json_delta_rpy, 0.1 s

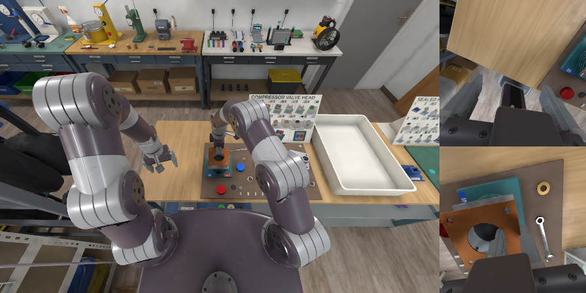R 500 6 134, 0 1 -100, 100 -1 0, 24. L 351 250 215, 1 0 -100, 27 -96 0, 94. Base. Head 0 55. Camera 15 2 852, 57 0 -82, 0 -100 0

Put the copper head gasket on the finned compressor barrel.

{"right": {"position": {"x": 0.2, "y": 0.6, "z": -1.5}, "grip": 0.20}, "left": {"position": {"x": -0.2, "y": 0.3, "z": 0.0}}}
